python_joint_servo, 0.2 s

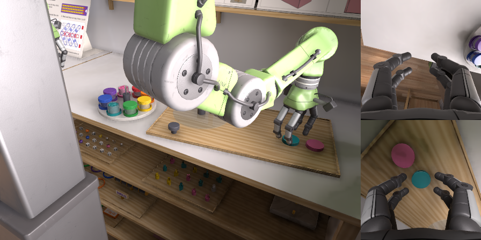R joints 19 -10 56 58 133 131 -41, 480 -332 838, 0 0 -100, -91 42 0, 57, tips 18 -36 146, 18 37 147, -18 37 147, -18 -36 146. L joints 50 -26 85 53 60 -148 113, 328 495 935, 0 0 -100, 23 -97 0, 40, tips 18 28 147, 18 -28 147, -18 -28 146, -18 28 147. Torso joints 722. Base. Camera -256 -385 1277, 74 43 -52, 51 -86 1
right.servo_j([0.327, -0.176, 0.977, 1.011, 2.317, 2.280, -0.720])
right.gripper.move(0.057)
right.move_thumb(0.018, -0.036, 0.146)
right.move_index(0.018, 0.037, 0.147)
right.move_middle(-0.018, 0.037, 0.147)
right.move_ring(-0.018, -0.036, 0.146)
left.servo_j([0.876, -0.448, 1.491, 0.921, 1.041, -2.577, 1.974])
left.gripper.move(0.040)
left.move_thumb(0.018, 0.028, 0.147)
left.move_index(0.018, -0.028, 0.147)
left.move_middle(-0.018, -0.028, 0.146)
left.move_ring(-0.018, 0.028, 0.147)
torso.move(0.722)
base.move(0.000, 0.000, 0.000)

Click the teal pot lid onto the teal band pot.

right.servo_j([0.326, -0.173, 0.963, 1.013, 2.326, 2.265, -0.710])
right.gripper.move(0.054)
right.move_thumb(0.018, -0.034, 0.146)
right.move_index(0.018, 0.034, 0.147)
right.move_middle(-0.018, 0.034, 0.147)
right.move_ring(-0.018, -0.034, 0.146)
left.move_thumb(0.018, 0.029, 0.147)
left.move_index(0.018, -0.027, 0.147)
left.move_ring(-0.018, 0.029, 0.147)
